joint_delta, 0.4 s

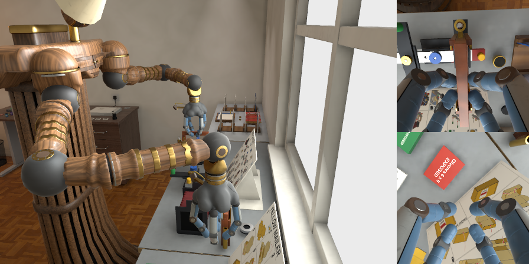R joints 69 81 -90 100 80 -92 31, 658 -460 240, 0 0 -100, 100 -1 0, 36, tips 0 -28 179, 28 0 179, 0 28 179, -28 0 179. L joints 77 85 -94 136 83 -91 12, 473 337 265, 0 1 -100, -68 73 1, 27, tips 0 24 178, 23 -3 177, 3 -22 178, -23 3 177. Torso joints 394. Base. Camera 724 -1199 835, -14 93 -34, 99 14 -2

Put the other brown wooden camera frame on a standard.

Rt500500500i501500500m500500500r500500500 L500500500500500500500520t500509501i509503501m498490501r491497501 B500500500
